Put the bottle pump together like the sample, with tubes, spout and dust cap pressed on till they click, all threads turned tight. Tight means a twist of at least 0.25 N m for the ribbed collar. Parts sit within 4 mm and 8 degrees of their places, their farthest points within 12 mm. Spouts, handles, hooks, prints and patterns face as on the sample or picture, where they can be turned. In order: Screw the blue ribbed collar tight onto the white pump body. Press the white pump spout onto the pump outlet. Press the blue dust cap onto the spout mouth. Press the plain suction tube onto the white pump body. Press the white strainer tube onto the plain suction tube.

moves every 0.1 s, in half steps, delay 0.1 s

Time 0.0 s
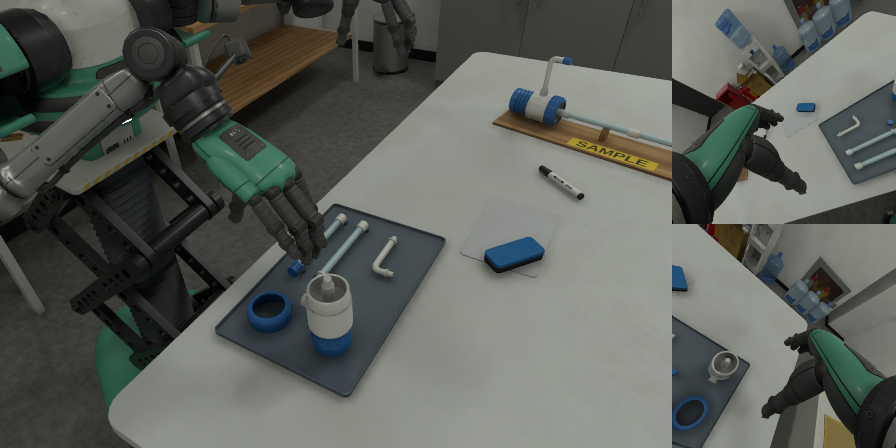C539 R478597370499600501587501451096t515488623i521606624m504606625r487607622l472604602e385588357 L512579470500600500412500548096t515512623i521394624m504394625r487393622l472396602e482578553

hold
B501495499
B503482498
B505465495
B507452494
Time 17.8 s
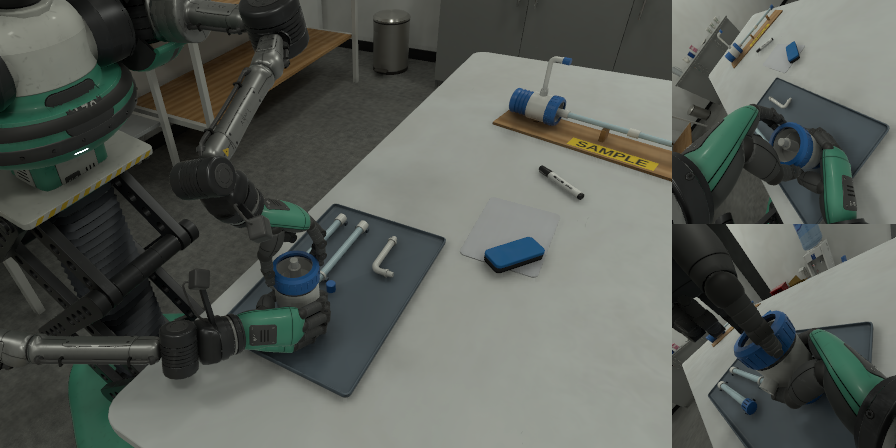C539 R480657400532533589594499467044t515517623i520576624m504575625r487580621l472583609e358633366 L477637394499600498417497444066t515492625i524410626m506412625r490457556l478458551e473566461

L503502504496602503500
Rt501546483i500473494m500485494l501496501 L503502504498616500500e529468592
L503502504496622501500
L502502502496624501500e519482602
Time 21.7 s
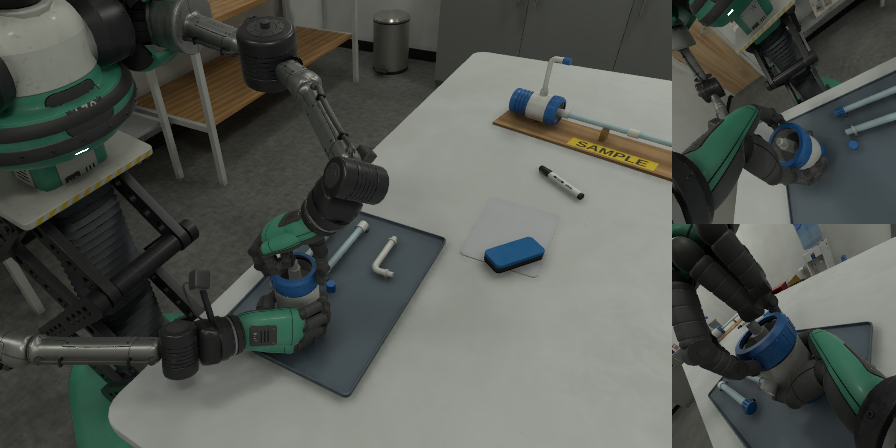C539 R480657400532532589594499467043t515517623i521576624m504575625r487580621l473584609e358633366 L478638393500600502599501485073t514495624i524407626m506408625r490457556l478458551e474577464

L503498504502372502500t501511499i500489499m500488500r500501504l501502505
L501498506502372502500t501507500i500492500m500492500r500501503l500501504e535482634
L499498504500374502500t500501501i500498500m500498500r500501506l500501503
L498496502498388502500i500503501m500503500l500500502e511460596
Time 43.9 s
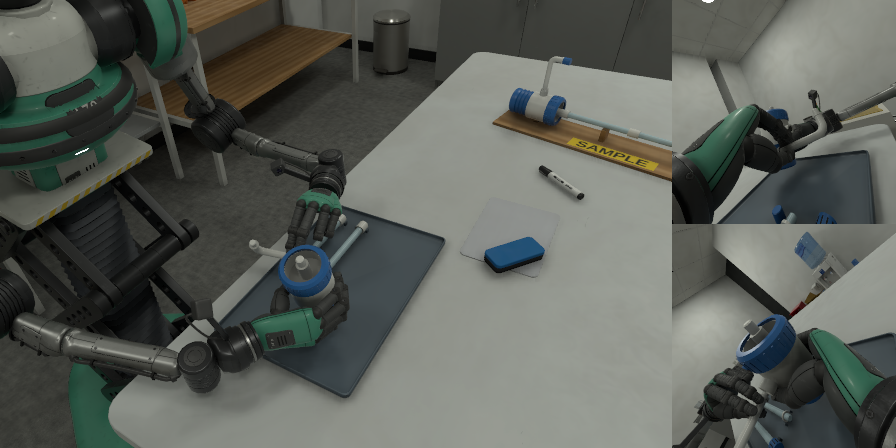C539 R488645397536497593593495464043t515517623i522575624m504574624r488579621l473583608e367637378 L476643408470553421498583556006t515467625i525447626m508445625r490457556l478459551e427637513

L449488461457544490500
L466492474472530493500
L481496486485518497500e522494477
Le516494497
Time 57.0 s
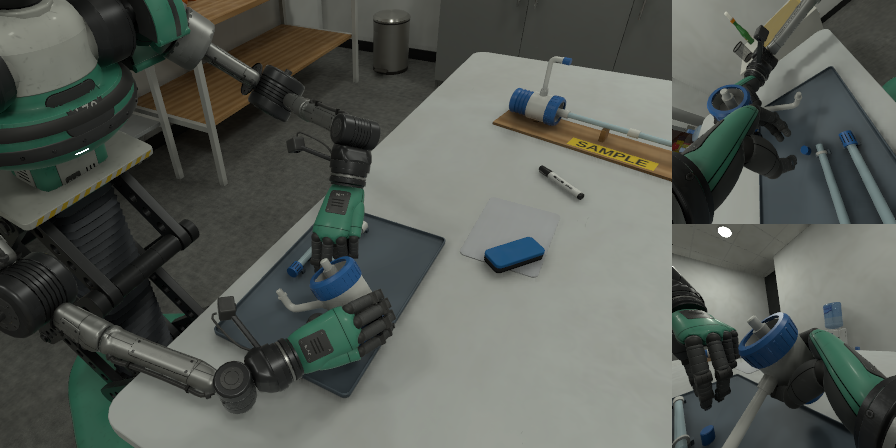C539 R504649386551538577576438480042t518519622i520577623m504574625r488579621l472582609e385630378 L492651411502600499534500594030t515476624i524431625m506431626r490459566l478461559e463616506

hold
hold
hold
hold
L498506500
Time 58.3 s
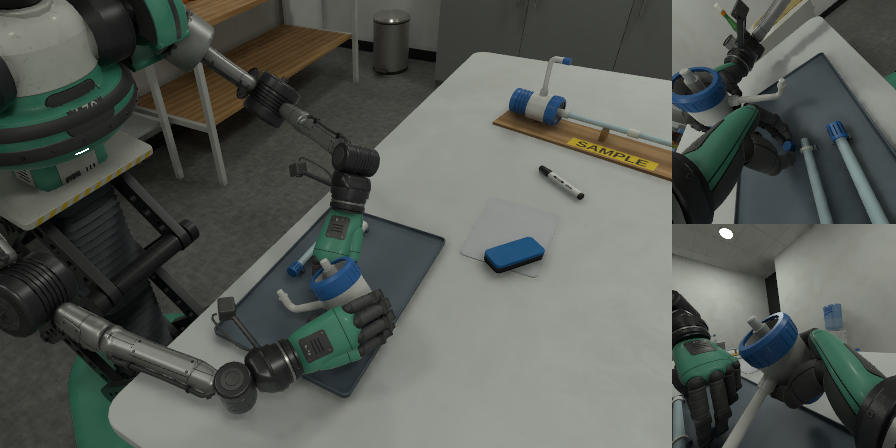C539 R504649386551538577576437480042t518519622i520577623m504574625r488579621l472583609e386630378 L490665412499600500535500594015t515469624i524438625m506440626r490459566l478461559e460620506

L500502500t500496500i500505500m500506499
Lt500495500i500505500m500506500
Lt500500499i500506500m500500499
Lt500495498i499502499m500502498
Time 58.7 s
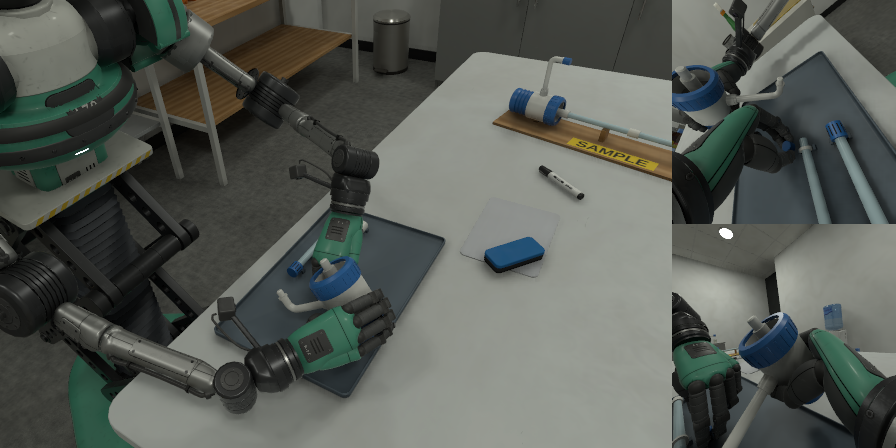C539 R504649386551538577576437480042t518519622i520577623m504574625r488579621l472583609e386630378 L490665412500600500535500594010t515468625i524443626m507444626r490459566l478461559e460620506

Lt501489497i499503498m499504498r500500498l501500498
Lt501486496i499503498m499505498r500500497
L500500500t501490497m500504498l501500497
Lt501492498r500500497
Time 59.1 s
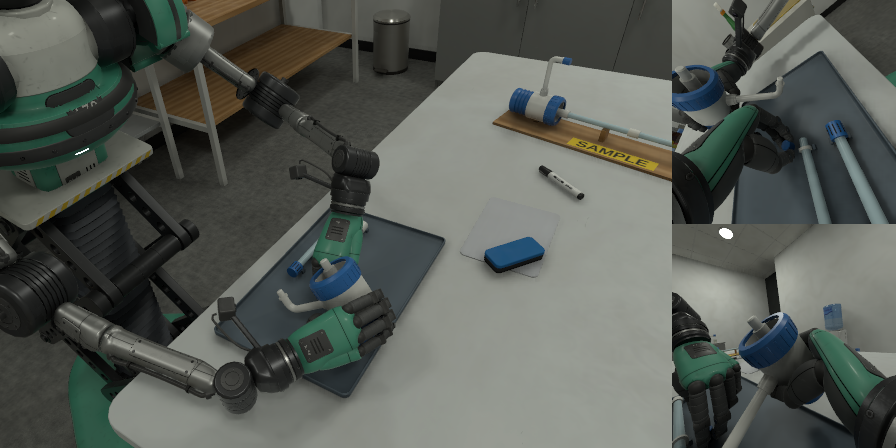C539 R504649386551538577576437480042t518519622i520577623m504574625r488579621l472583609e386630378 L490665412500600500535500594008t515466624i524442626m506444625r490459563l479461557e460620506

Li499505498r500500497l500500498
Lr500500497l500500498
R498500500l500496500 L500496500
R495502503 L500490500t500490497r500499497l500499498
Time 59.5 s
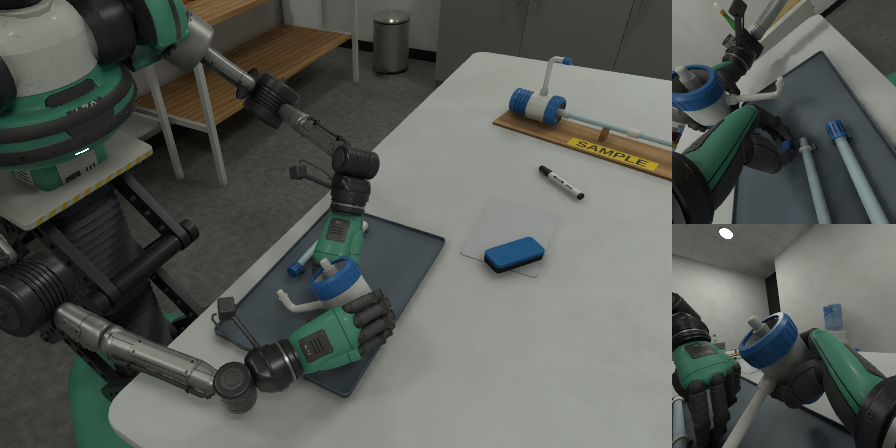C539 R504649386551538577576437480042t518519622i520577623m504574625r488579621l472582609e386630378 L490665412500600500535500594008t515467624i524442625m507444625r490460560l479460555e460620506

R491506504 L498472500
R487510507 L496448501r500499498l500499498
R485512509 L485434499498496498500
R484512509t504546482r500494500l501495501 L469436496493488497500t501490497r499499498l500499498
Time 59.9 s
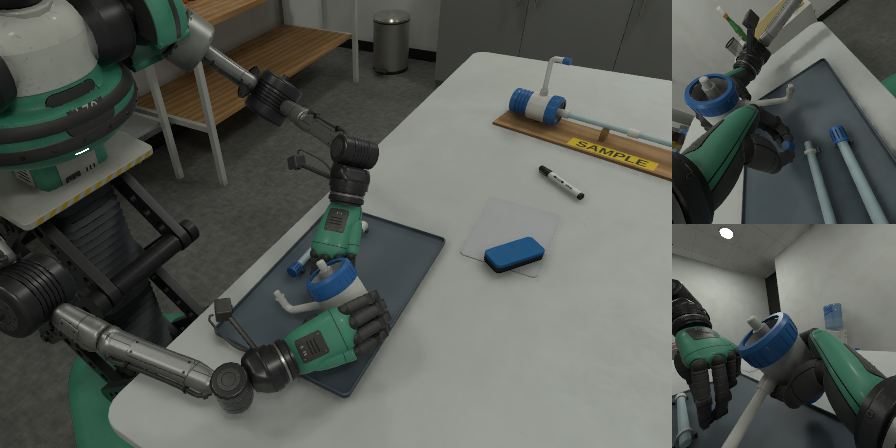C539 R502651387551538577576438480042t518519622i520577623m504574625r488579621l472582609e383632379 L489656412500600499534500594008t515466624i524442625m507444625r491459557l479459552e462618507

R484512509498498500500 L444456493486474493500m499505498
R484514509 L418476488477458488500r499499499
R485510509l501497500e485506499 L402492487468448484500t501489497i499505498
R485510509500500498500e486506501 L397496486466446482500t501488496i498506498r500499500
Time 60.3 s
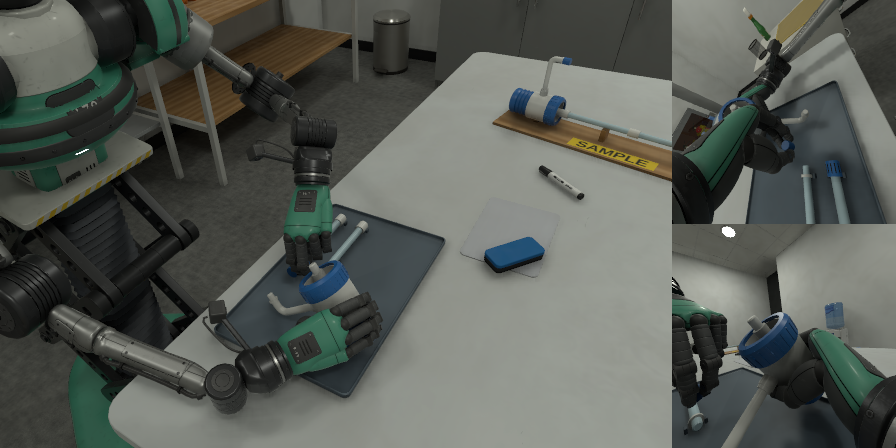C539 R499653389551538577576438481042t518519622i520577623m504574625r487579622l472582609e381633380 L478650410507599489513510599008t515466624i524442625m506444625r490458556l478458551e457620515

R485510509 L401498485464446483500m500506498
R487510507 L413498485464444483500
R489508506 L426502486464444483500i499507498e314566497
R489508506498500500500 L449508488466442482500e285552476
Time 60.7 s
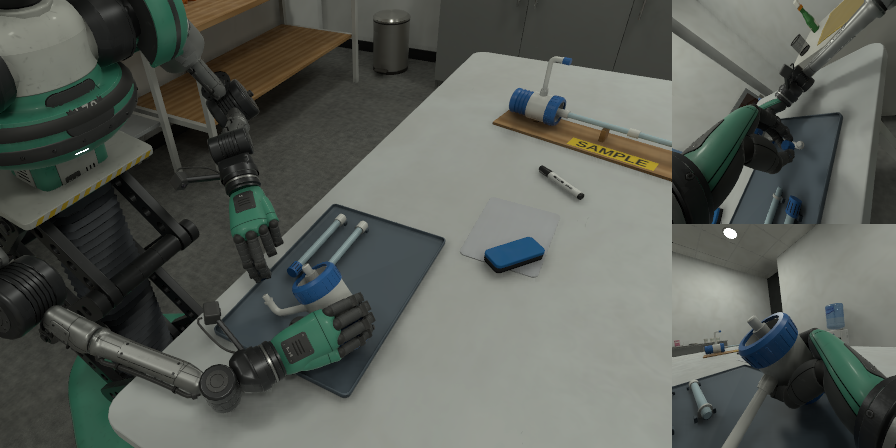C539 R497655390551538577575437481042t518519622i520577623m504574625r487579622l472582609e379634381 L461649406526592471478535591008t515466624i523442625m506444625r490457556l478458551e435631524

R491506504 L472518491466442482500
L490528492473450485500e324502456
L500534492482466489500e390492461
L505528493491482494500e454496475
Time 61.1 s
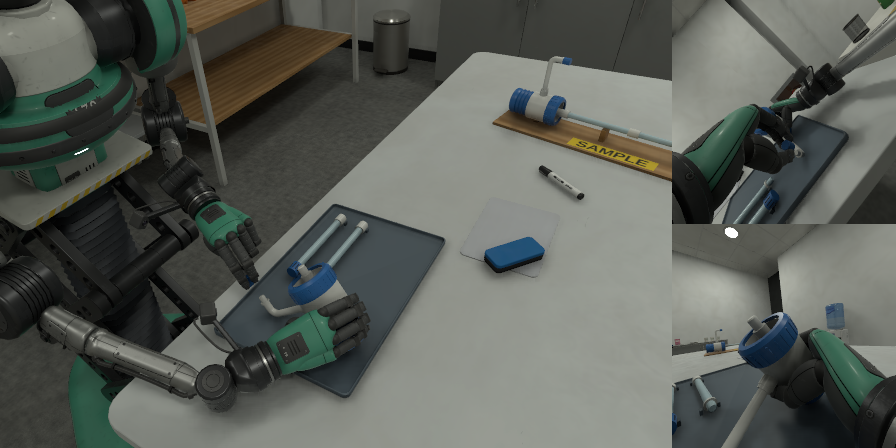C539 R495656391551538577575437482042t518519622i520577623m504574625r487579622l472582609e377635381 L457653405547581466453556569008t515466624i524442625m506444625r490457556l478458551e395637518

L505518495497492496500e492500491
Le506502499
hold
hold
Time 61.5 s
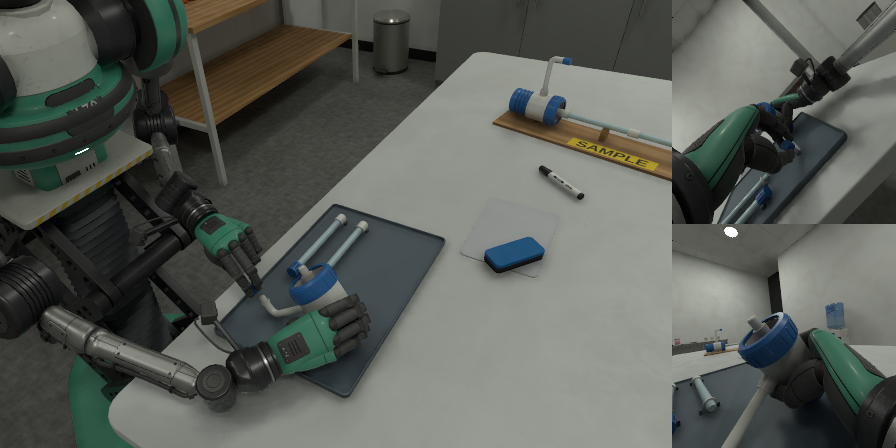C539 R495657391551539577575437482042t518519622i520577623m504574625r487579622l472582609e377635381 L457656404550580466451558564008t515466624i524442625m506444625r490457556l478458551e390637515

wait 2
L503500504e512502508
Rt503545482i500474495r501494499l500496501 L505500505498502500500e521502512
L507498507496502501500e522502516
L509498506496502503500e517500513
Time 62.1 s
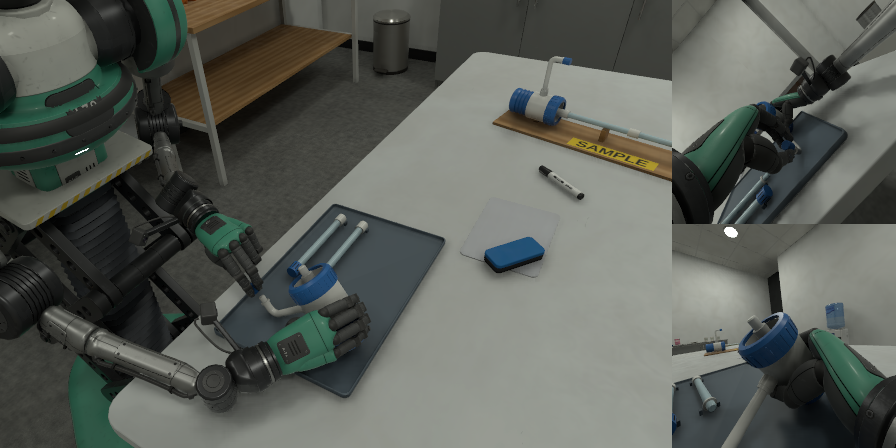C539 R495657391551538577575437482042t518519622i519577623m504574625r488579622l472582609e377635381 L458656404550580466451558565008t515466624i524442625m506444625r490457556l478458551e392637517

Rl500498500 L507502503498502502500
L506506499
L505510497
L509512496
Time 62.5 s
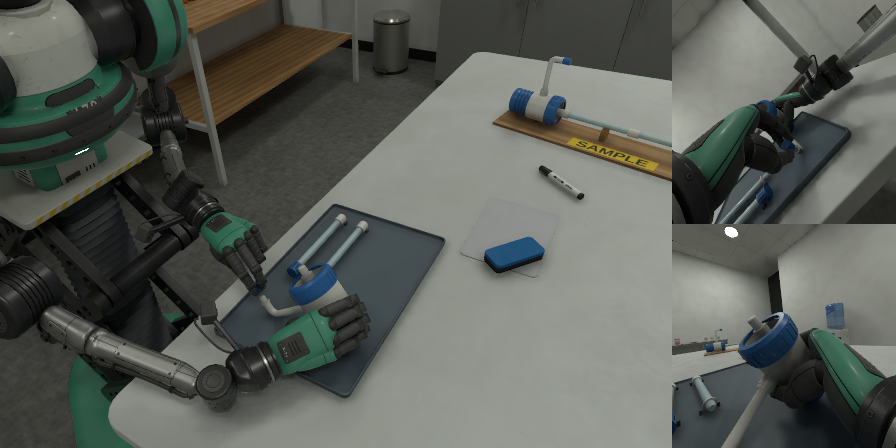C539 R495657391551539577575437482042t518519622i519577623m504574625r488579622l472582609e377635381 L459657405549580464451559564008t515466624i524442625m506444625r490457556l478458551e395637518

L509512494e509504496
L509512494t501491497i499505498m500505497e516504499
Rl501496500 L505510497t500497499i500502499m500502499e514502499
L504508497t500501500i500499500m500499500
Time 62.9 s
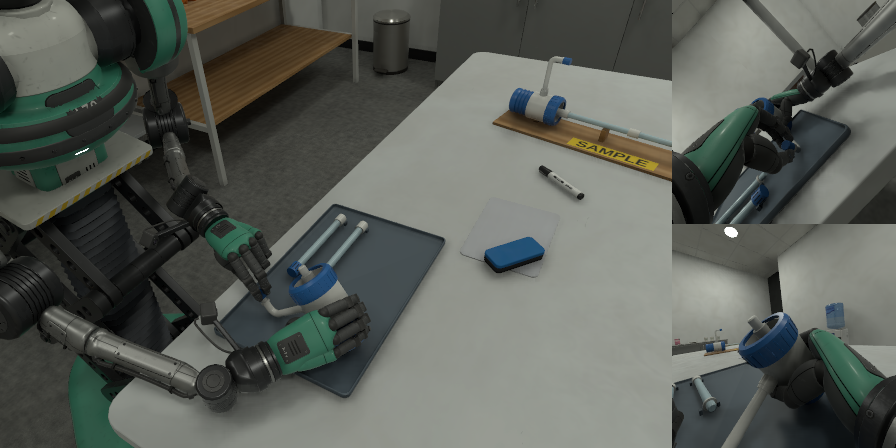C539 R495657391551539577575437482042t518519622i519577623m504574625r488579622l472582609e377635381 L461659404549579464451559564008t515466624i524442625m506445625r490457556l478458551e396638517

Lt500501500i500499500m500498500
Lt500502500i500498500m500498500
Lt500502500i500498500m500498500
Lt500505500i500494500m500493500r500501501l500501501
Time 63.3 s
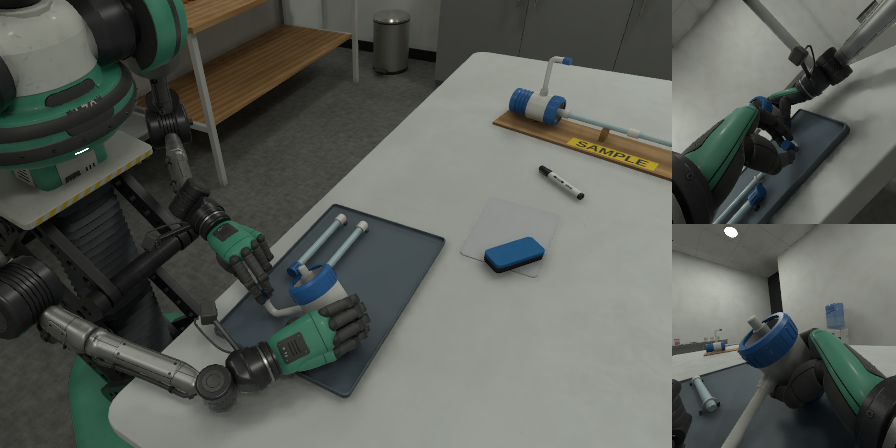C539 R495657391551539577575437482042t518519622i519577623m504574625r488579622l472582609e377635381 L461660403549580464451559564012t515468624i524440625m506442625r490457556l478458551e397638517

L496494503t500506500i500492500m500489500r500500503
L493486506t500504500i500494500m500492500r500501504l501502505
L487480509r500502507l501501504
L485478509
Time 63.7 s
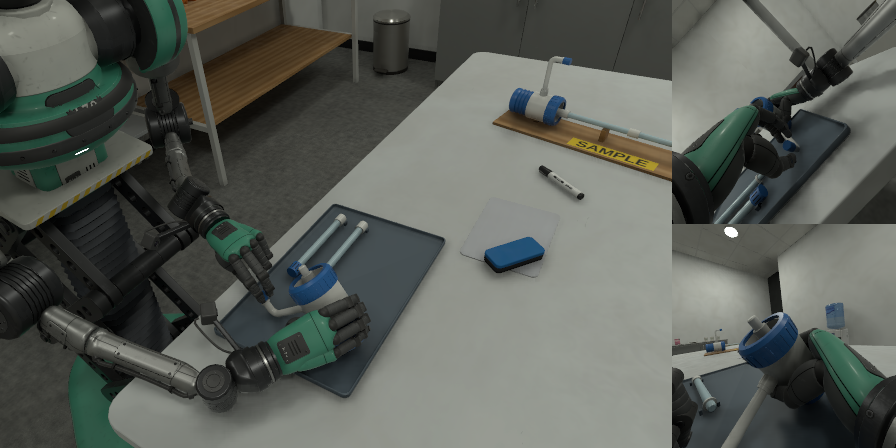C539 R495657391551539577575437482042t518519622i519577623m504574625r488579622l472582609e377635381 L461658404549579464451559564027t515474624i524432625m506432625r490458560l478460554e397637518

L491480504r500501504l500500502
L499484496r500500502
L510486488r500500502l500500502
Rt502545482l500496501 L515486485
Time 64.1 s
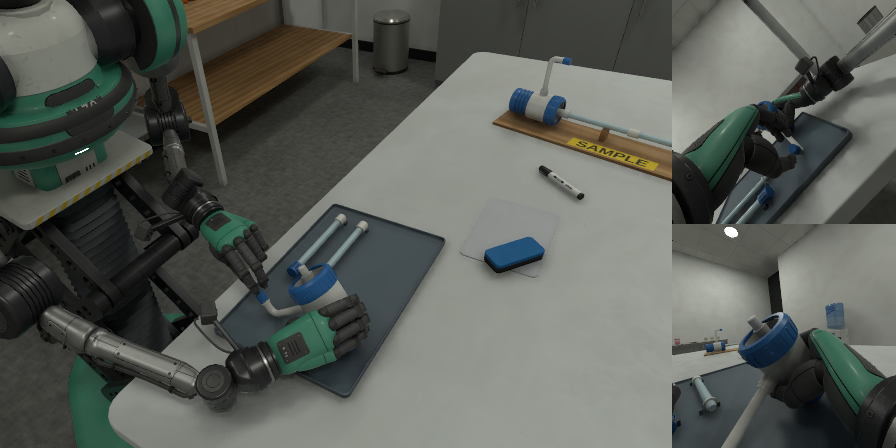C539 R495657391551539577575437482042t518519622i519577623m504574625r488579622l472582609e377635381 L459654404549580464451559564027t515474624i524432625m506432625r490460565l478461557e397638518

L513488485l500500502
L508492490
Rt502545483l501497500 L503496495l501500501
hold
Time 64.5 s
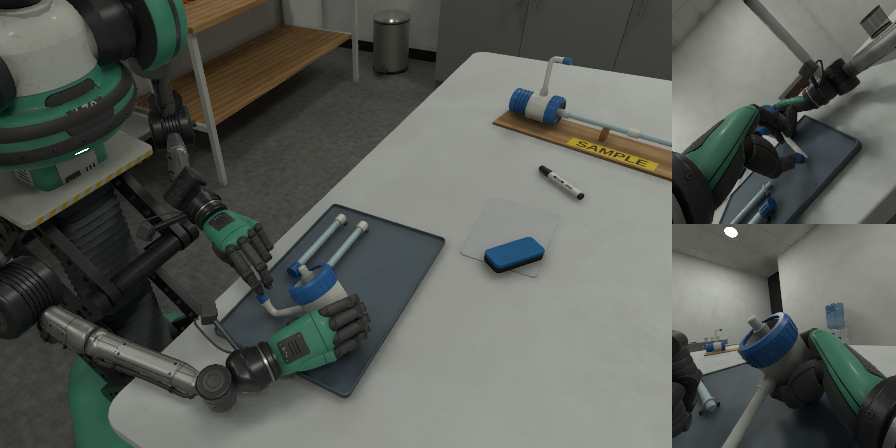C539 R495657391551539577575437482042t518519622i519577623m504574625r488579622l471582609e377635381 L462653402549580464451559564027t515474624i524432625m506432625r490460566l478461559e400639516

hold
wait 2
L502500500
L504502499
L504504497
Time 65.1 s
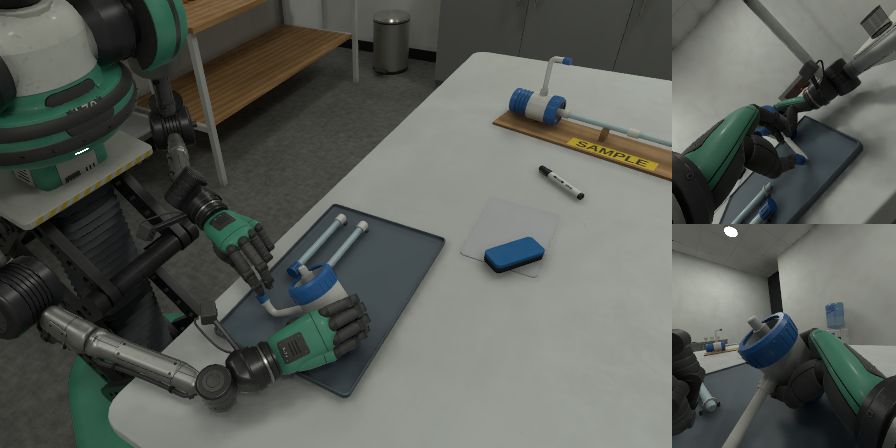C539 R495657391551539577575437482042t518519622i519577623m504574625r488579622l472582609e377635381 L462653402549580464451559564027t515474624i524432625m506432625r490460566l479460559e400639515

L504506497
R498500502 L505508497
R496502503 L509512496
R495504503 L513518493
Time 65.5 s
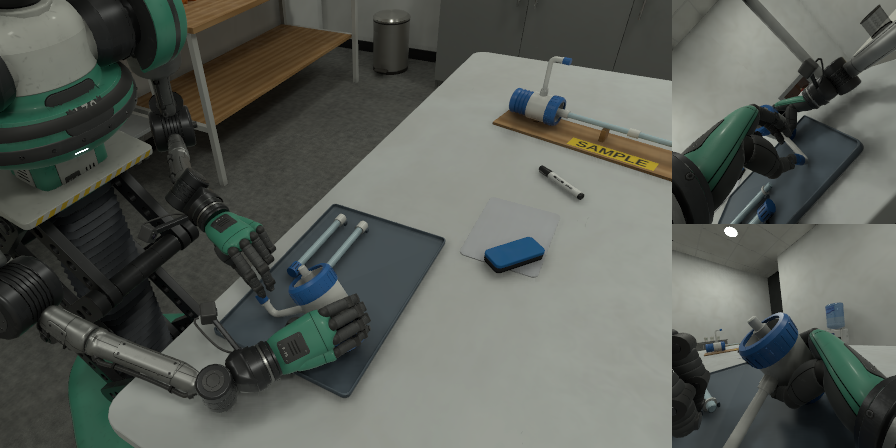C539 R495656391551539577575437482041t517519622i519578623m504574625r488579622l472583609e377635381 L462653401549580464451559564028t515475624i524432625m506432625r490460566l479460559e400639515

R493506504 L517522493
R493508506 L519524492t500499501
R493512506 L521526492
R493512506 Lt500498501
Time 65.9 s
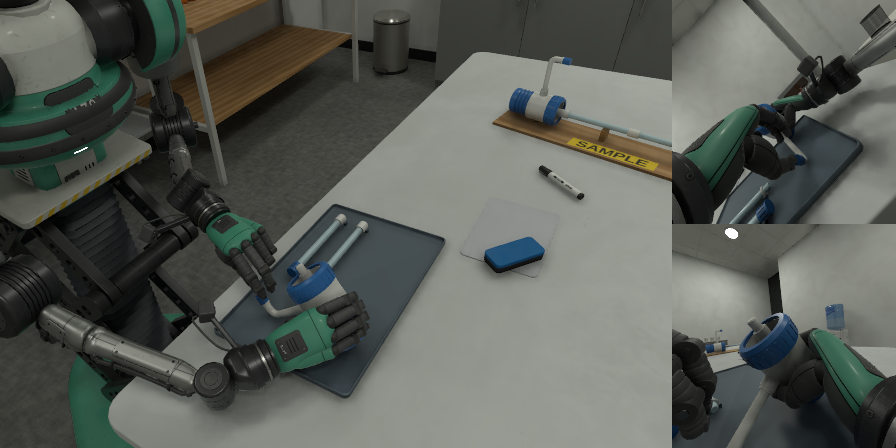C539 R495656391551538577575436482041t515520622i519578623m504574625r488580622l472584609e377635382 L463653401548580464451559564029t515476624i524432625m506432625r490460566l479460559e401639514

Ri501472495m500488496r500492499l501494501
hold
Lt500497501
hold
hold
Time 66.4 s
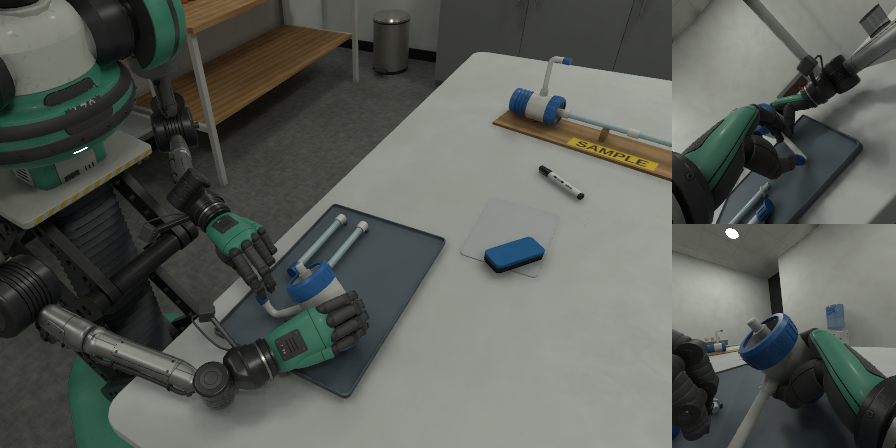C539 R494655391551538577575436482041t515520622i519579623m504574625r487581622l472584609e377635381 L462653401547581464450558565028t515475624i524432625m506432625r490460566l479460559e402639514

L523528491t500497501
hold
R493514504 Lt500496501
Lt500496500
R495516503
R496516503 L519526494t500495500
R498514502 L514518497
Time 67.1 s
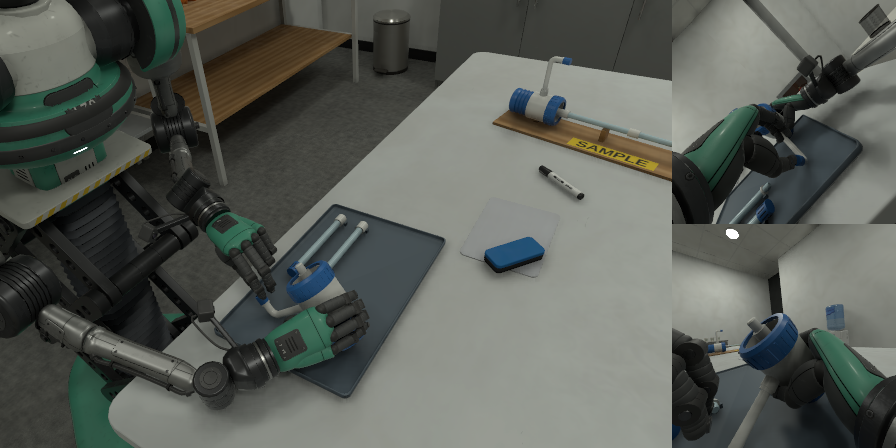C539 R494655391551538577575436482041t515520622i519579623m504574625r487581622l472584609e377635381 L462653401547581464450558565028t515475625i524432625m506432625r490460566l479460559e402639514

R500510500 L510510498t500496500
R502508500 L504502501
R502504500 L500498502t500498499
L495496505
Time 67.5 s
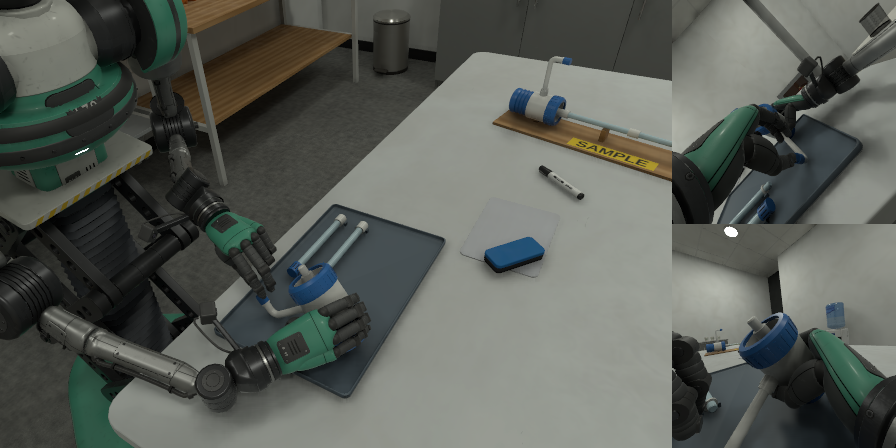C539 R495656391551539577576437482041t517520622i519578623m504574625r487579622l472583609e377635381 L462653401548580465450558565025t515472625i524432625m506432625r490460566l479460559e401639515

R498500500500500498500l501497500 L490500510t500500499
L485508515t500502500
L485514517t500503500
R500500502 L488516513
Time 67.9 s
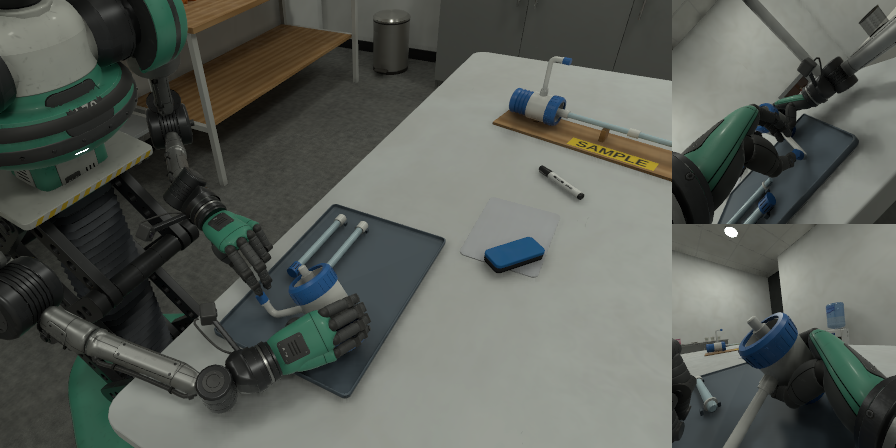C539 R495656391551538577576437482041t517519622i519578623m504574625r487579622l472583609e377635381 L460654403549580464451559564025t515472624i524432625m506432625r490460566l479460559e398638517

Rt502545483l501496501 L499518504
L507522496e506502499
L513520493t500496500i500505500m500505500
Rl501497500 L511518494
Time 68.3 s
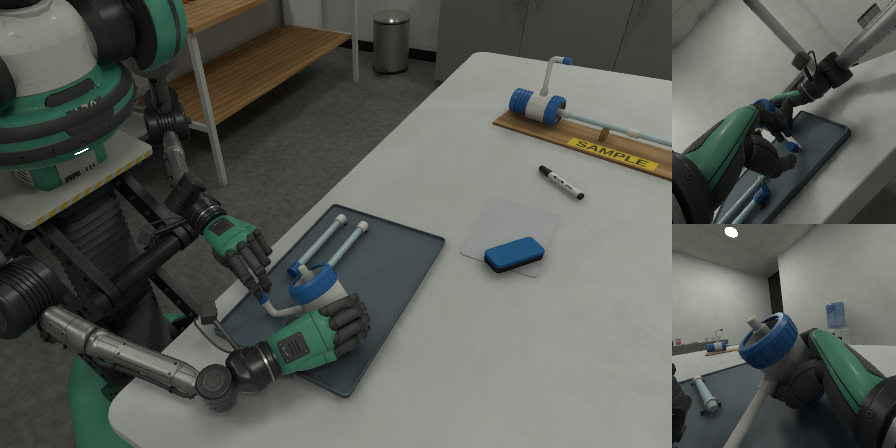C539 R495656391550538577576437482041t517519622i519578623m504573625r487579622l472583609e377635381 L461658404549579464451559564025t515473624i524433625m506433625r490460566l479460559e397638518

L507512494t500496500i500505500m500505500
Lt500497500i500506500m500505500
Rt501545482m501489496 Lt500497500i500505500m500505500
Lt500497500i500506500m500505500
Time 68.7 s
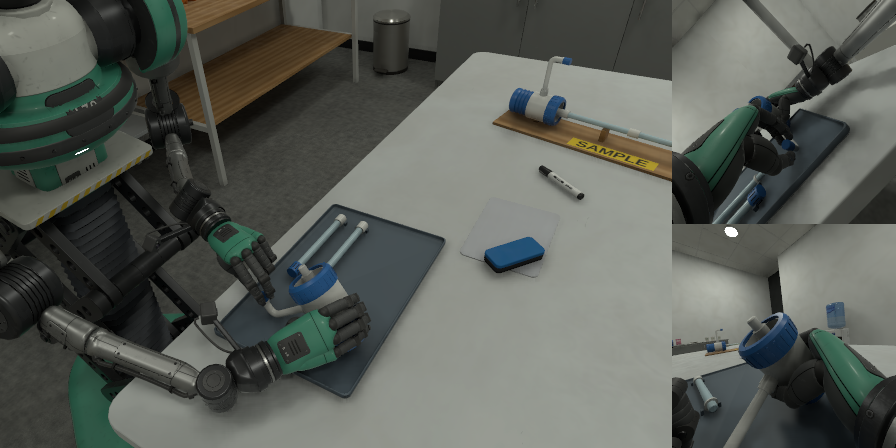C539 R495656391550538577576437482041t517519622i519578623m504573625r487579622l472583609e377635381 L462660403549580464451559564014t515469624i524439626m506439625r490460566l479460559e397638517

Lt500496500i499501500m500505500
Lt500496500m500505500
Lt500501500m500503500
L498496502t500496498i499507498m500502498
L496494503t501491497i499509497m500504497r500500497l500500498
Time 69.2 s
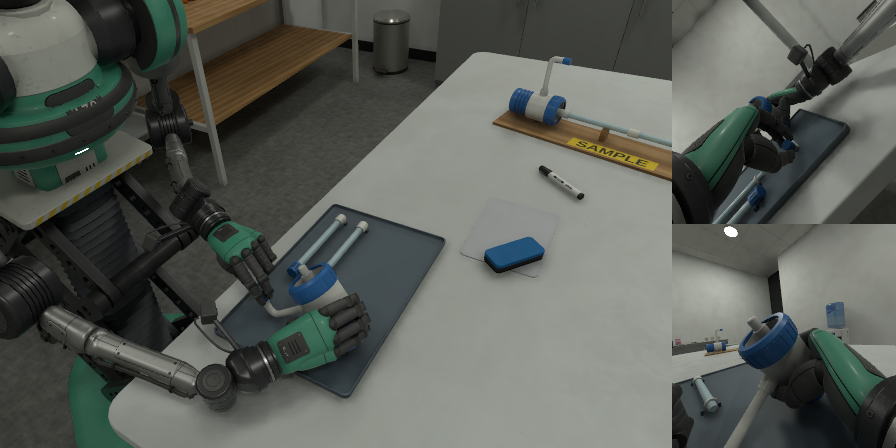C539 R495656391551538577576437482041t517519622i520578623m505573625r488579622l472583609e377635381 L462660403549579464451559564011t515468625i524440626m506444626r490460566l479460559e397638517

Rt500545483l501496501 L495492503i499508498
Lt501490497r500500497l501500497
Lt501489497m499505498r500500497
Rl501498500 L496496501t501487496i498508497r500500497l501499498
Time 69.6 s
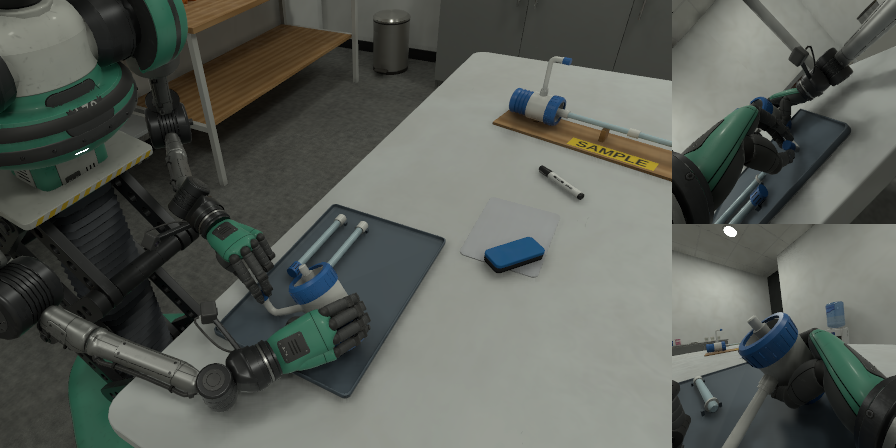C539 R495657391550538577576438481041t517519622i519578623m505573625r488579622l472582609e377635382 L461659404549580464451559564008t515466624i524442626m507445625r490460563l479460557e397638517

Lr500500497l500500498
Li498509497m500506497r500500497l500500498
Ll500500498
Lr500499497l500499498
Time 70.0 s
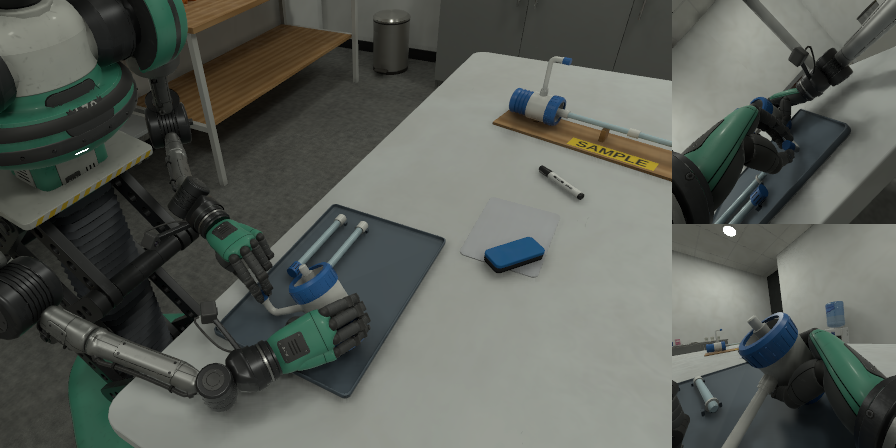C539 R495657391550538577576438481041t517519622i519578623m505573625r488579622l472582609e377635382 L461659404549580464451559564008t515466624i524442626m506445625r490460560l479460554e397638517

Rt498545483r501493499
hold
Lt501491497i499507498m500504498r500499499l500499499
L498500500t500497499i500502499m500501499r500500501l501500500
L500502498t500501500i500499500m500499500l500500501
Lt500501500m500499500l500501501
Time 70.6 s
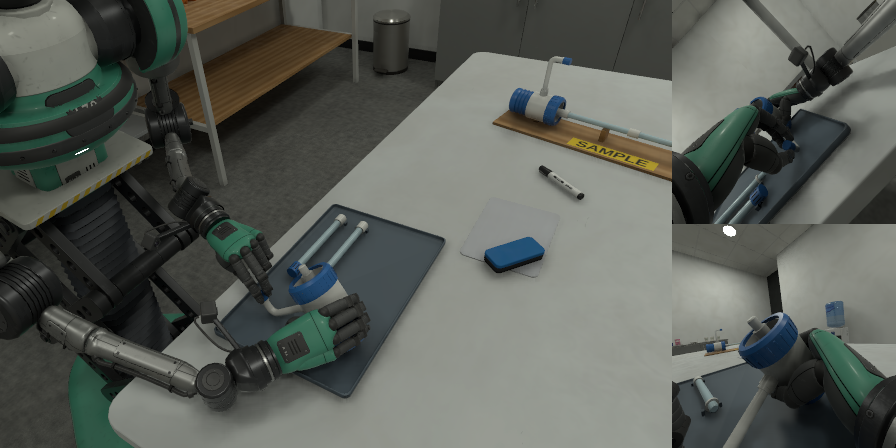C539 R495657391551538577576438481041t516519622i520578623m505573625r488579622l472583609e377635382 L461659403549580464451559564010t515467624i524441626m506444625r490459558l479459552e397638517

L498498500t500502500i499498500m500498500
L493488506t500502500i499498500m500498500
L485476509t500505500i499493500m500493500r500500501l500500501
L483466516t500509500i500490499m500488499r500500503l500500503
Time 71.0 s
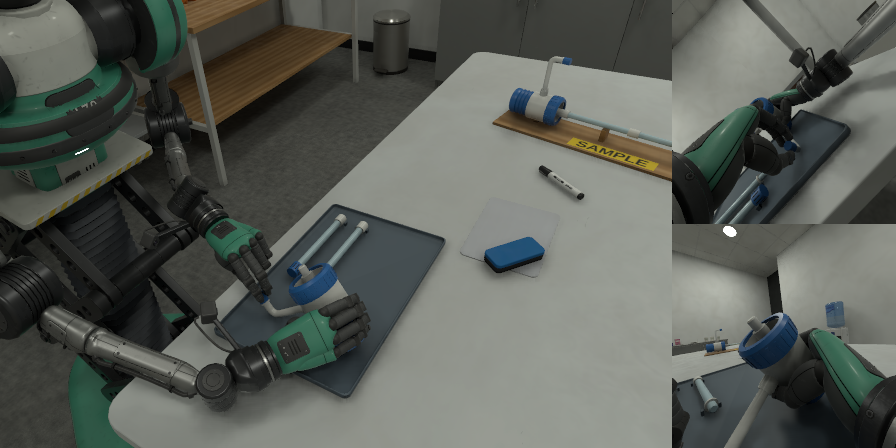C539 R495656391551538577576438481041t516519622i520578623m505573625r488579622l472583609e377635381 L460657404549579464451559564017t515470624i523437626m506440625r490459558l478460553e396637518

L486460521501498504500t500506500i500493499m500490500r500500504
L507452535504496507500m500495500l500500503
L530450549507492513500r500500502
L555460562510490518500r500500502l500500502
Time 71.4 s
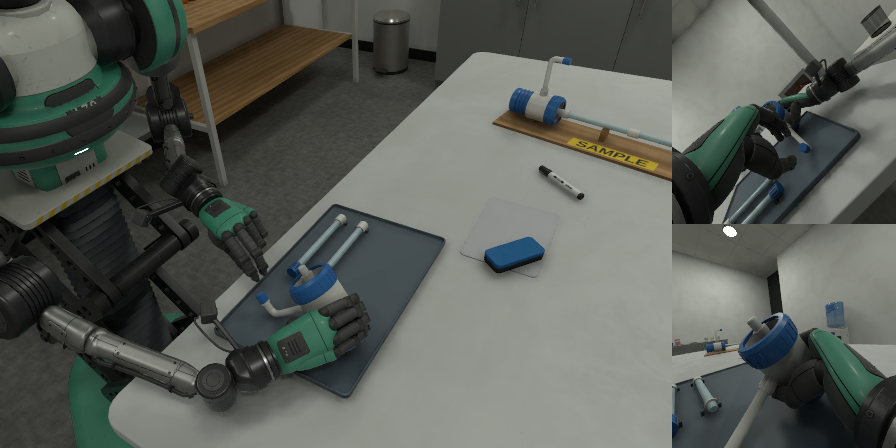C539 R495656391551538577576437481041t516519622i520578623m505573625r488579622l472583609e377635382 L461648411546583467447555564031t515476624i523430625m506431625r491459562l478460556e399636523

L571474567511488524500i500501500
R500494500 L583492569513486526500r499500502l500500501
R498488500500500500500 L591506569513486526500r500500503l501501502
R495486503503500504500 L596514572513486524500r500500502
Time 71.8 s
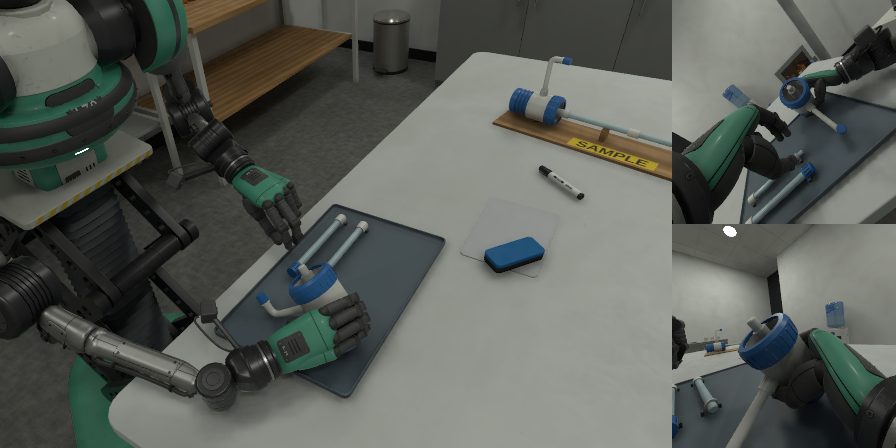C539 R495656391551539577576438481041t514519622i520577623m505573625r488580622l472584609e376635381 L476646425533592478433540563030t515476624i523431625m506431625r490459565l478460558e412635528

R487490507508500509500e476504484 L599514574513486524500
R480494514514500518500e464504473 L596514572513484526500
R473500516519500525500 L593514569513484526500
R469502518522500528500 L581512559513486526500
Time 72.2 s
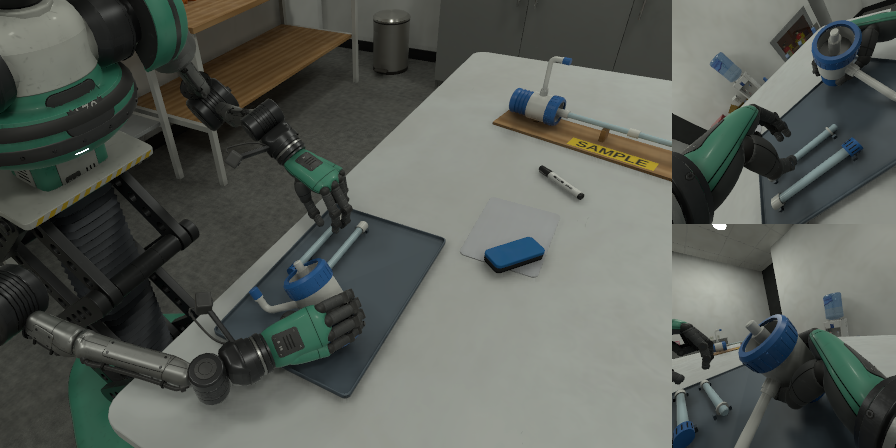C539 R492654393547538580581446477041t512519622i520577623m505574625r488580622l473585609e372636378 L493650439520597487423524559030t515476624i523431625m506431625r490459566l479461559e422632530

R467502521522502530500 L567510550513486524500
R467502521523502532500 L543506532511486522500
R467504519523502532500t505545483i500475495m500490497r500492499l500495501 L524502516510488518500
R469504517522500530500 L509500502507494513500
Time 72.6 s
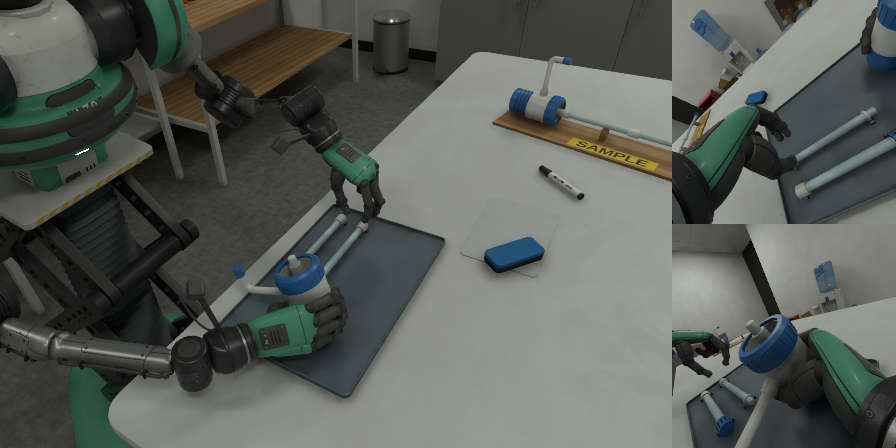C539 R486655397541534585590469469041t512519622i520577623m504574625r488580622l473585609e363636374 L504652448504600496415505552030t515476624i523431625m506431625r490459566l479461559e432630529

R471504518520500529500 L502500500505496505500
R476502515517500523500 L500500500502498502500
R482504510511500516500t506545483l499495501
R491506504506500509500
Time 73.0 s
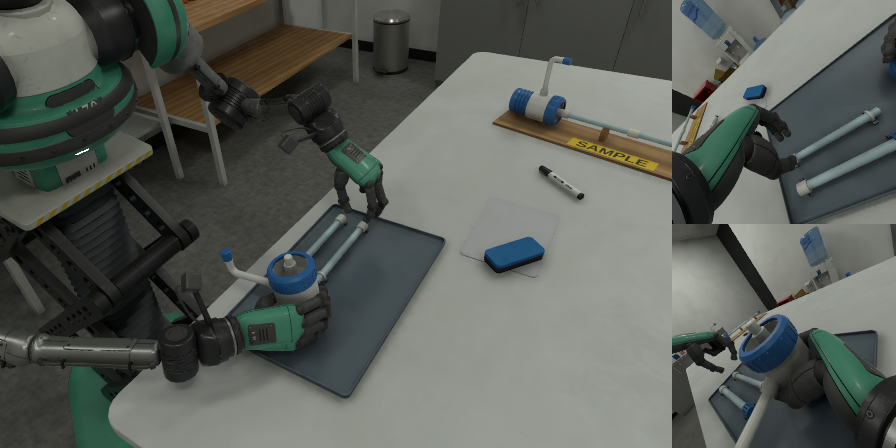C539 R480656401535529589594490466041t512519622i520577623m504574625r488580622l472585609e357635369 L504652448500600499414500550030t515476624i523431625m506431625r490459566l479461559e435630526

R496508503503500504500
R500508500
R500508500t506545483i500474495
hold
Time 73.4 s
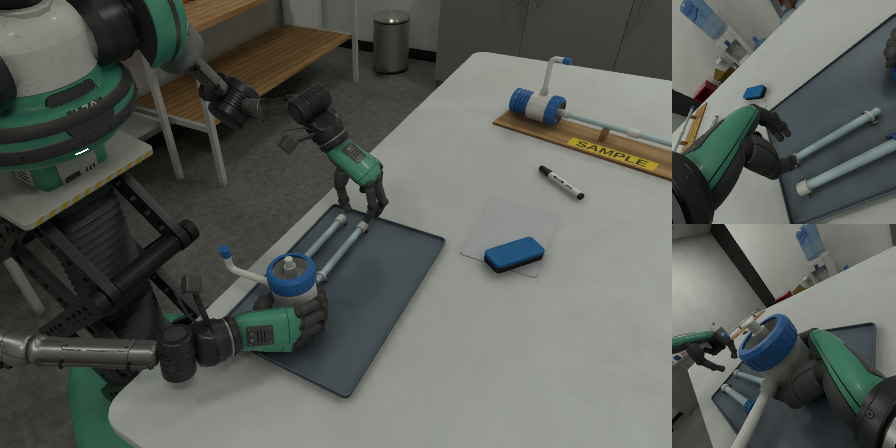C539 R479657401535528589594493466041t514519622i520577623m504574625r488580622l472585609e357635368 L504652448500600499414500550030t515476624i523431625m506431625r490459566l479461559e436630526

hold
hold
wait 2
L498506500
L498516500
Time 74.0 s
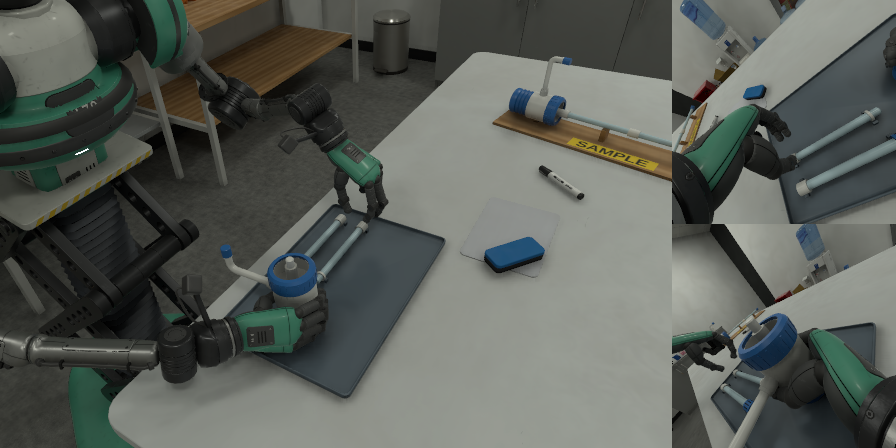C539 R479657401535529589594493466041t515519622i521577624m504574625r488580622l472584609e357635368 L504652448500600499414500550030t515476624i523431625m506431625r490459566l479461559e435630526

L496536501
L494552501t500498500i500503500m500503500
L492554502t500496500i500505500m500505500
L496544501t500496500i500505500m500505500
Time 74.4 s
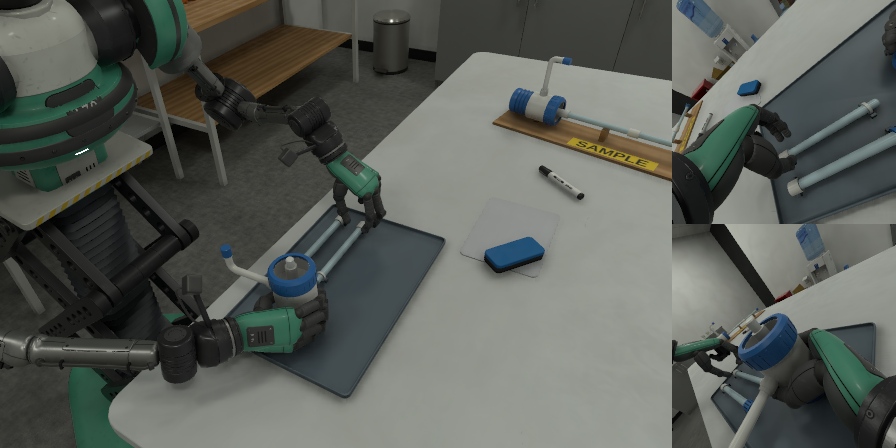C539 R479657401535529589594493466041t515519622i521577624m504574625r488580622l472584609e357635368 L503660448500600499414500550028t515475624i523433625m506432625r490459566l479461559e433631527

L498532500498500500500t500496500i500505500m500505500
L500522500t500496500i500505500m500505500
L498512500t500496500i500505500m500505500
Lt500496500i500505500m500505500
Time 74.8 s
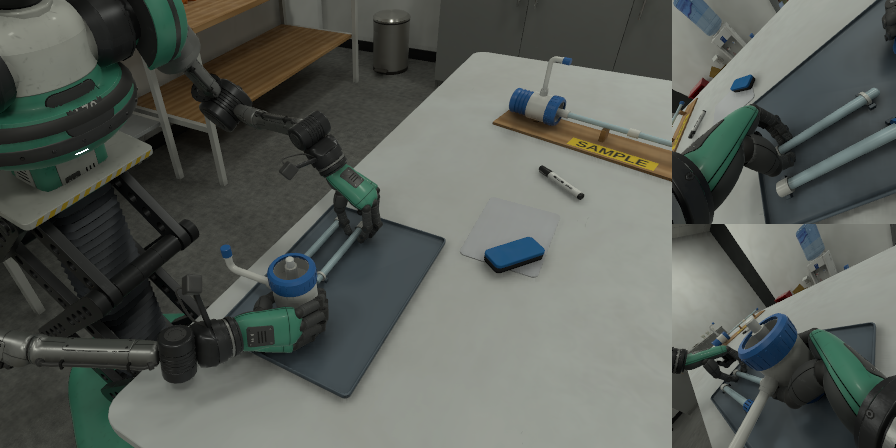C539 R479657401535529589594493466041t515519622i521577624m504574625r488580622l472584609e357634368 L503665448500600498414501550015t515470624i523440625m506440625r490459566l479461559e430632527

Rt505545483 Lt500496500i500505500m500505500
Lt500495500i500501500m500501500
Lt500497500m500499500
R498504502 Lt501488496i499507497m500506497r500500499l500500499
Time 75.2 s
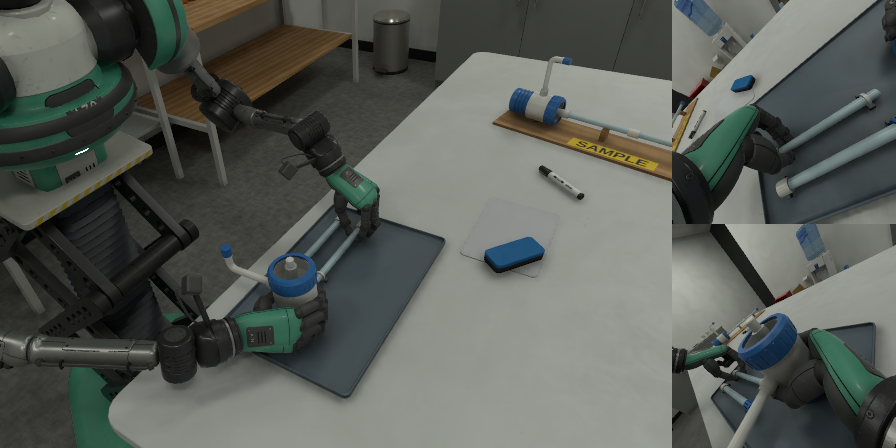C539 R479657401535529589594493466041t516519622i521577624m504573625r488579622l472584609e357635368 L503665448500600498414501550012t514468625i524442626m506441626r490459566l479461559e430632527

Lt503478491i498513495m499512494r500500497l500500497
Lt504470487i497517493m499516492
Lr500500497l501500497
Lr500500497
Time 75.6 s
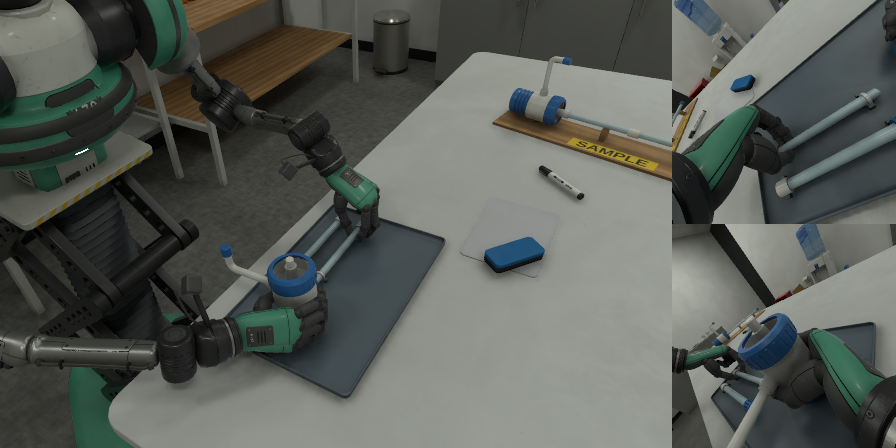C539 R479657401535529589594493466041t516519622i521577624m504573625r488579622l472584609e357635368 L503665448500600498414501550007t515466624i524444625m508444625r490460563l479461557e430632527

Ll501499498
L500502500r500500497l500500498
R500504500500500502500 L498498500
L498484500r500499497l500500498
L500464500e513492505
